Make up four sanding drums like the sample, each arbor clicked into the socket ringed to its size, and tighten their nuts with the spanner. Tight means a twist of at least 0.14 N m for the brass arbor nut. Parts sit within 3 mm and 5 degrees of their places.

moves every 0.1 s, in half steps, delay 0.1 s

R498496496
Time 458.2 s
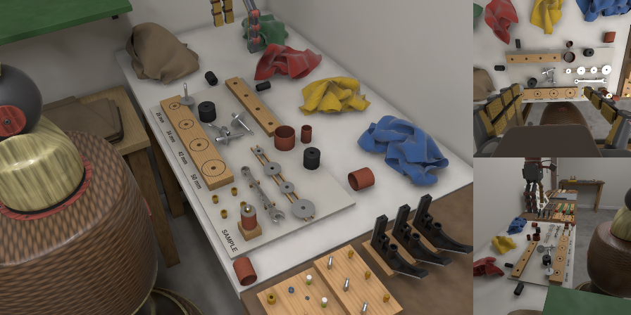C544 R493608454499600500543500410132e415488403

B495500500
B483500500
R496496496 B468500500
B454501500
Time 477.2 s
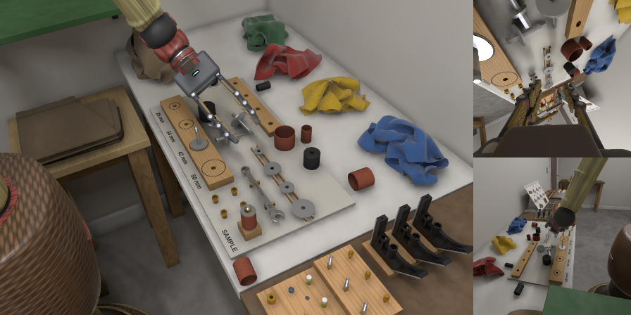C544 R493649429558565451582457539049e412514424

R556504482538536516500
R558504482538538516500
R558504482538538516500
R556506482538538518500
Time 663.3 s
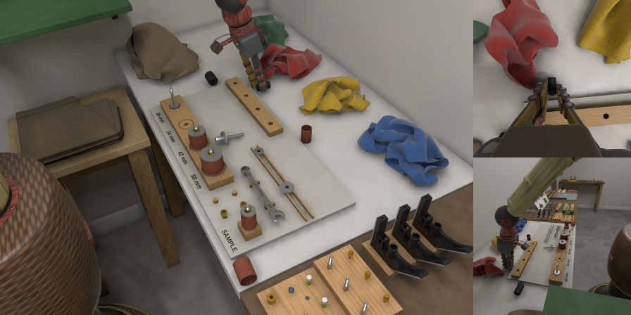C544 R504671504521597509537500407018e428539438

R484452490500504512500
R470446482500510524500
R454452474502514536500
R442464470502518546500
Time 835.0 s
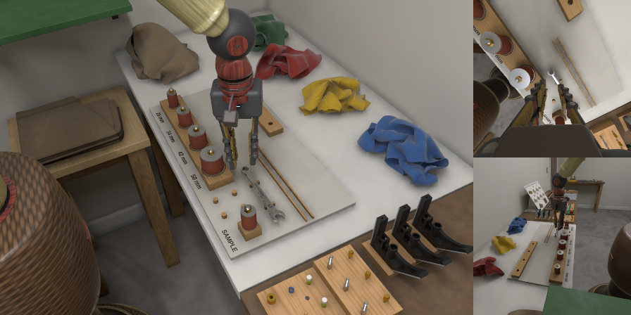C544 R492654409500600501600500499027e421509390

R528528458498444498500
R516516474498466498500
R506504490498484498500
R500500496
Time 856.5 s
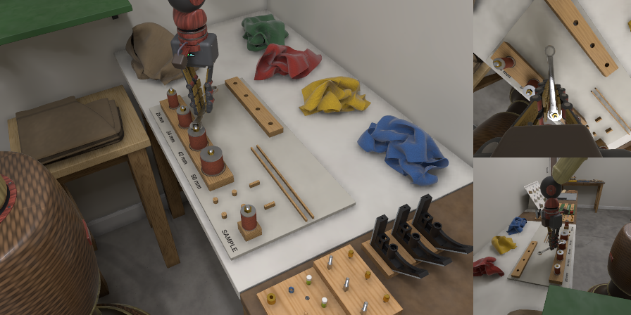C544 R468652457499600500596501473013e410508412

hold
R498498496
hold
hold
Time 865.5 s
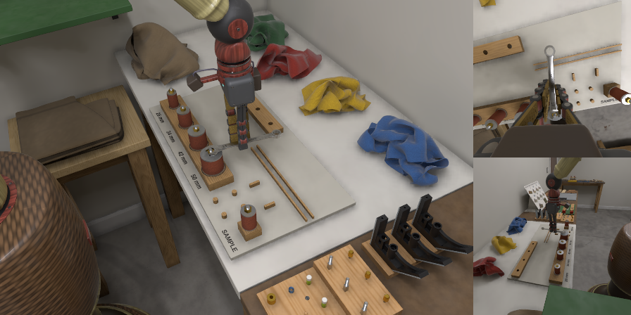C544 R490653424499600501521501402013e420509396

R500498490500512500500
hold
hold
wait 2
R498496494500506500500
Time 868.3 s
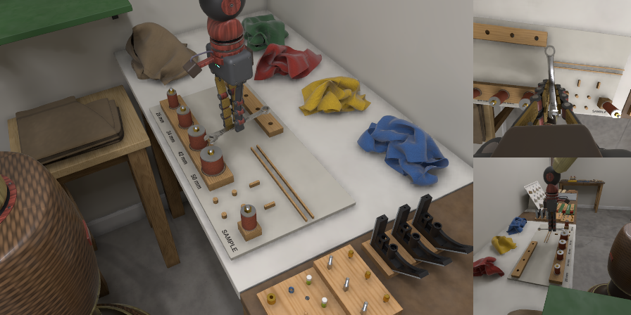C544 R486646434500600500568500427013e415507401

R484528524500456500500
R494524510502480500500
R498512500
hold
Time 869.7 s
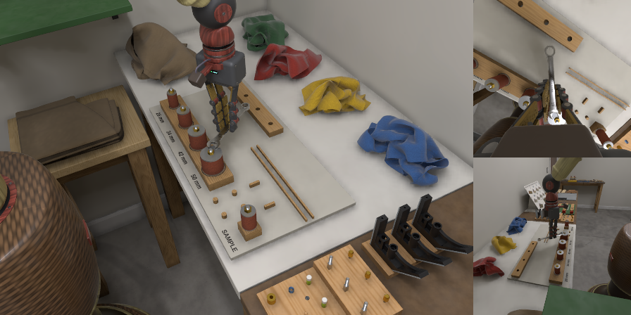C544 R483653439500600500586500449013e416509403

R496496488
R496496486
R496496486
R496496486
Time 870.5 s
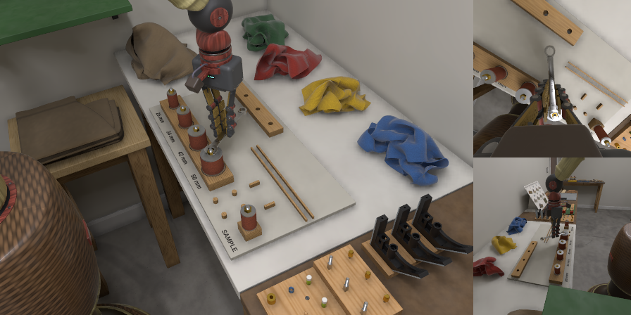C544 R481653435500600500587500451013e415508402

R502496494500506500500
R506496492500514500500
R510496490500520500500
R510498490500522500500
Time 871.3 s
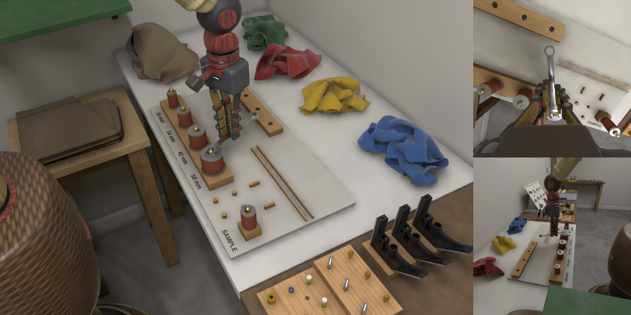C544 R485653432499600499573501431013e417509401

R512496482500532498500
R512498482500532500500
R510498480500532500500
R510498480500532498500
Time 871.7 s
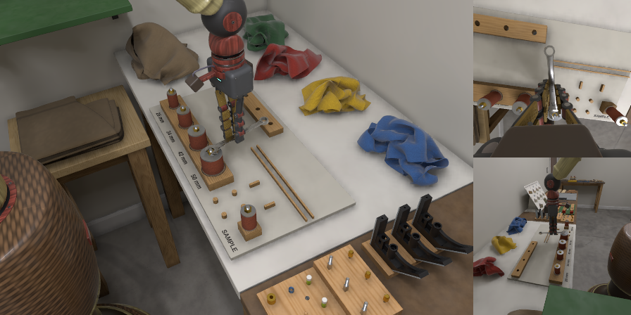C544 R488653429499600500554501416013e419509399

R508498480500532498500
R508498480500530498500
R506498480500528500500
R506498480498528500500
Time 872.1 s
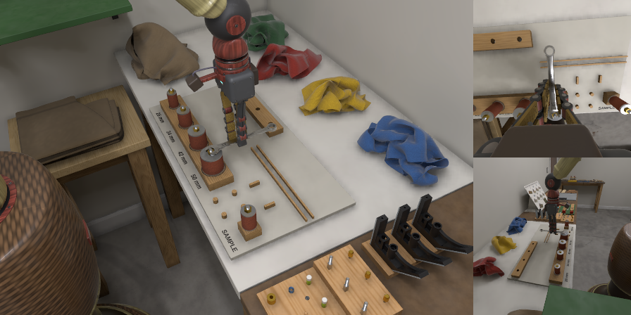C544 R489652426499600501536501407013e420509398

R504498482498524500500
R502498484498520498500
R500498488498514498500
R500498492
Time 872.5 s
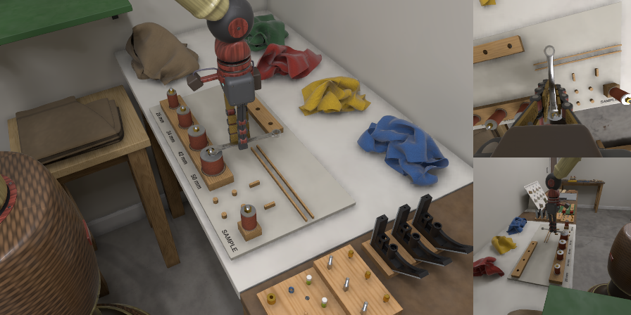C544 R490653424499600500524500403013e420509397

R500498494500504500500
hold
hold
R498498496500498498500
R498496500500496498500
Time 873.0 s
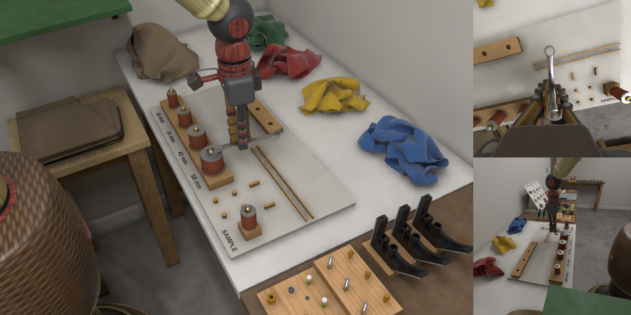C544 R490653424499600500523500403013e420509397

R502488502500496500500
R508478504500496500500
R516470502500490500500
R516470496500478500500
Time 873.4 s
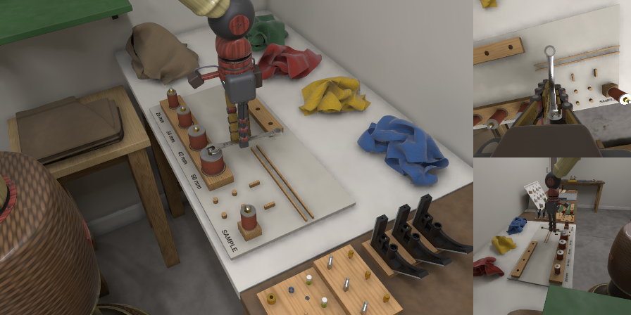C544 R492650425500600500527500404013e419508397

R514486480500454500500
R510506462500432500500
R508522452500418500500
R510528450498412498500
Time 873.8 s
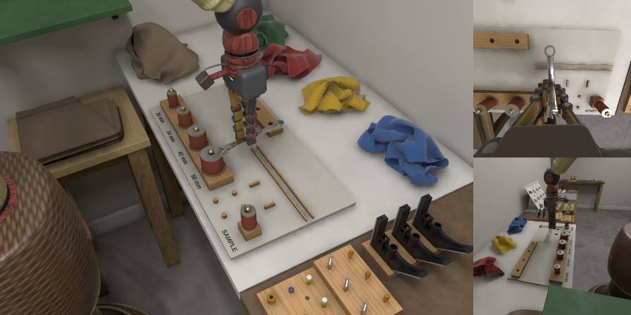C544 R494649421499600500555501416013e420509395

R510530450498410498500
R510528450498410498500
R510528450500408500500
R508528450498410500500
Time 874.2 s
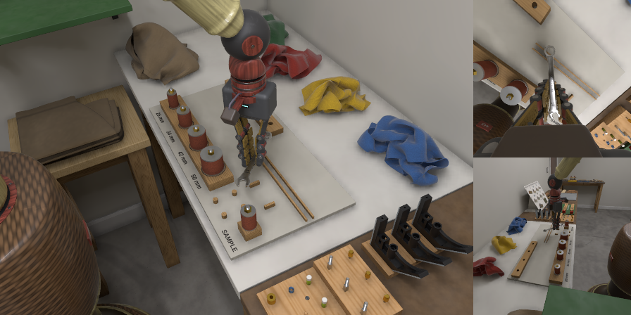C544 R497656410500600500597500475013e426512390

R508528452498414498500
R508526458500422498500
R504528470500446500500
R502530484498470500500
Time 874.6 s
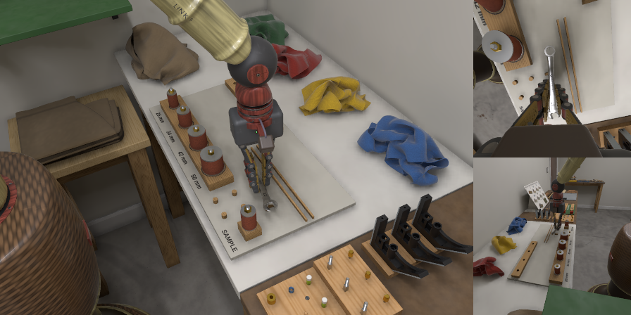C544 R499662401500600500596500529013e429515388

R500524494498488498500
R498514500500496498500
R496504500
hold
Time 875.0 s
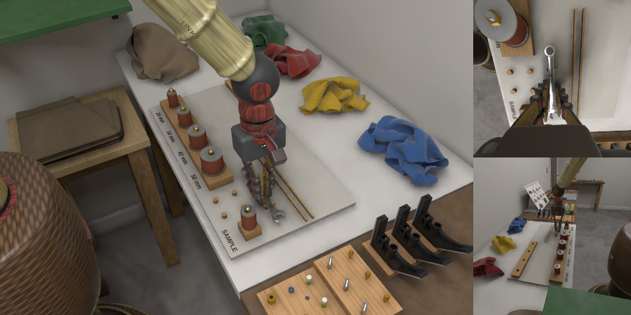C544 R500668399500600500591500542013e432518387

hold
hold
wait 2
R498496502
hold
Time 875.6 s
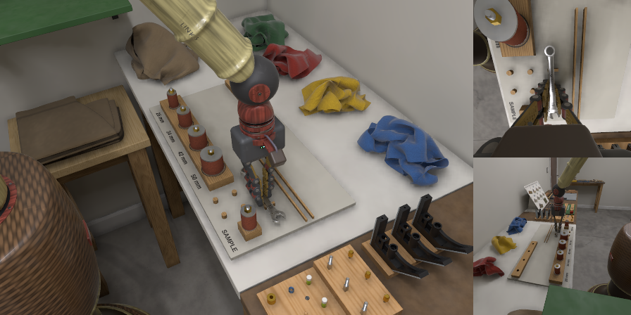C544 R499668399500600500591500542013e432518387

R498496502
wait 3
R498498500500500500515
hold
hold
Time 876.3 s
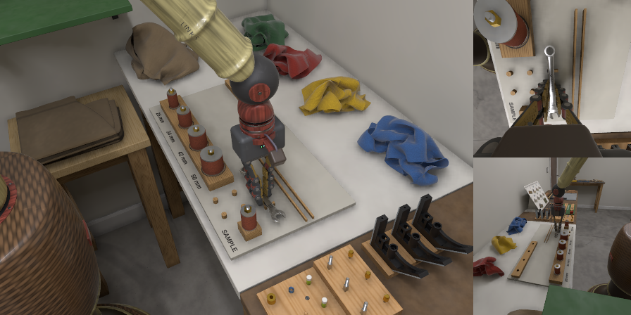C544 R499668399500600500591500542013e432518387

hold
hold
hold
hold
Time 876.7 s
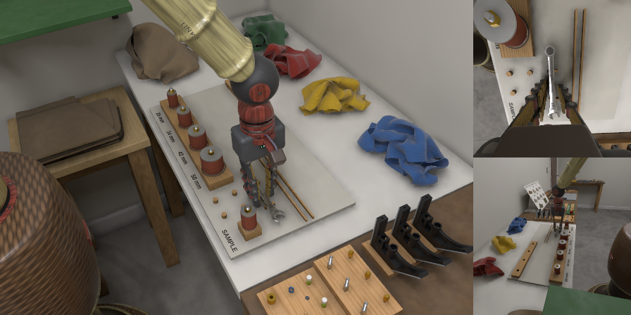C544 R499668399500600500591500542028e432518387

hold
R498488498
R498476498
R498452500
R496426500
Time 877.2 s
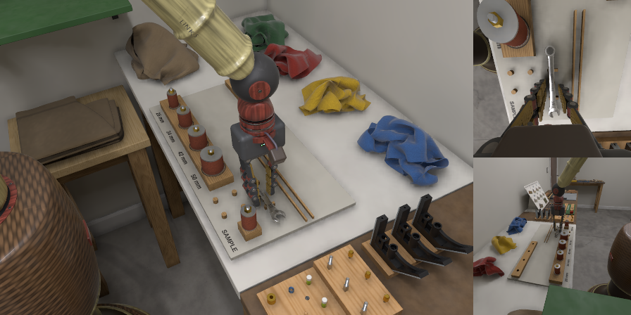C544 R499665399500600500591500542028e430515387

R498404500
R496400500
R498416500
R500442500
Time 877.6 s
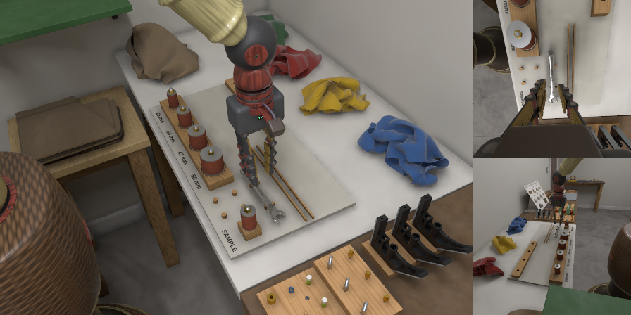C544 R499649399501600500591499542028e422508386

R500468498
hold
hold
R496498500
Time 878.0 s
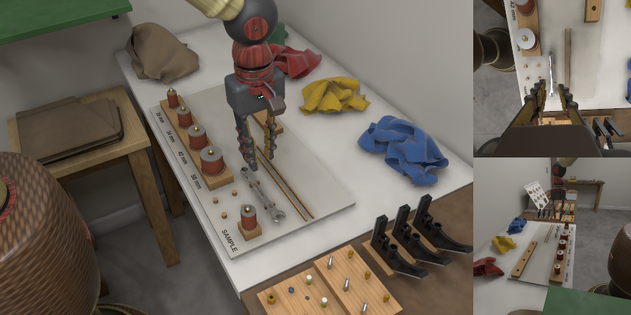C544 R500641399500600500591500542028e418505385

hold
hold
hold
hold
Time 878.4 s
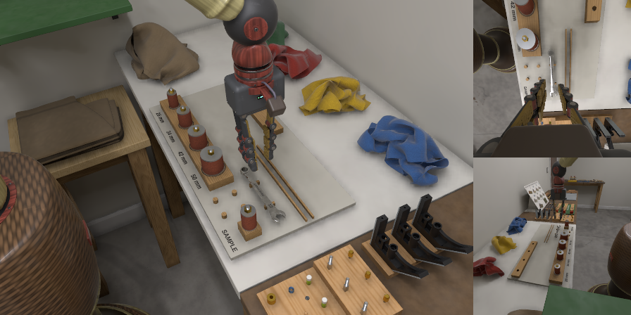C544 R499641399500600500591500542028e418505385

hold
hold
hold
hold
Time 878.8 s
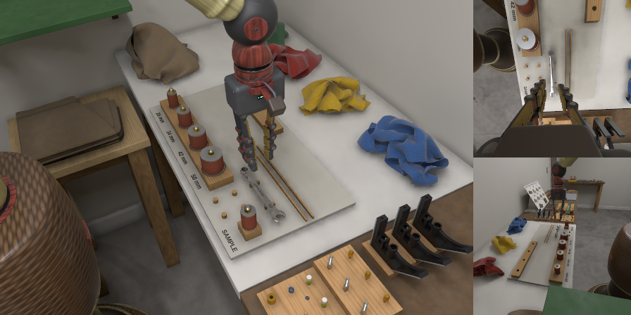C544 R499641399500600500591500542028e418505385

done
